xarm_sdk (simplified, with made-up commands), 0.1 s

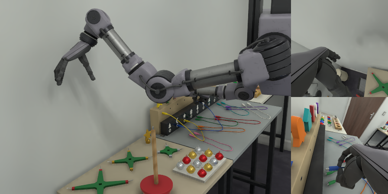R 416 -594 105, 21 -20 -96, -73 -68 -2, 0, tips 14 38 107, 21 52 109, 5 45 63, -12 42 56, -28 40 51. L 694 237 497, -6 9 -99, -86 -51 0, 96, tips 15 12 123, 26 -105 124, 5 -106 125, -16 -106 122, -40 -102 103. Base. Camera 62 1173 806, 35 -88 -34, -94 -34 -6
right.set_servo_cartesian([416.1, -594.3, 105.4, -178.8, -16.8, -47.1])
right.set_gripper_position(0)
right.move_thumb(13.7, 38.0, 107.3)
right.move_index(21.3, 51.9, 109.2)
right.move_middle(5.0, 44.9, 62.7)
right.move_ring(-11.7, 42.5, 55.5)
right.move_little(-27.6, 39.7, 51.0)
left.set_servo_cartesian([693.7, 237.5, 497.0, 179.7, 6.1, -59.1])
left.set_gripper_position(850)
left.move_thumb(15.0, 12.0, 123.1)
left.move_index(25.9, -105.4, 124.4)
left.move_middle(5.0, -106.2, 125.3)
left.move_ring(-16.1, -106.3, 121.7)
left.move_little(-39.7, -102.0, 103.2)
base.move(0.0, 0.0, 0.0)

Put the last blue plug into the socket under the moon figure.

right.set_servo_cartesian([440.1, -583.4, 113.2, -178.4, -14.3, -46.7])
right.move_thumb(16.7, 45.0, 104.3)
right.move_index(21.3, 43.9, 104.2)
right.move_middle(5.0, 44.7, 63.2)
right.move_ring(-11.7, 43.5, 55.5)
right.move_little(-27.4, 39.8, 50.9)
left.set_servo_cartesian([693.8, 237.3, 497.0, 179.7, 6.0, -59.1])
base.move(0.2, -0.1, 0.0)
